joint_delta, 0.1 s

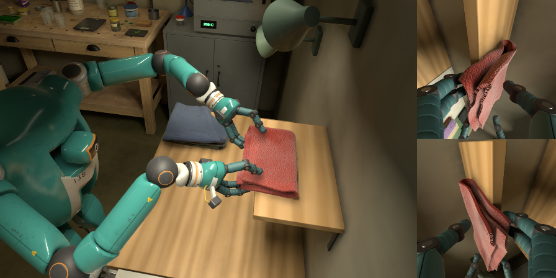R joints 69 36 -24 92 39 -63 -147, 682 -82 1188, 84 41 -35, -38 0 -92, 49, tips 0 -33 146, 12 32 147, -12 32 147. L joints 87 55 -58 92 52 -47 -126, 681 85 1189, 83 -40 -39, 43 0 91, 52, tips 0 35 145, 12 -34 146, -12 -34 146. Torso joints 486. Base. Camera 662 -616 1783, -13 74 -66, 98 19 3

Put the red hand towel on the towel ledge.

R522500499477536466499507t500497500i500503500m500503500 L516495495479554483477509t500504500i500496500m500495500
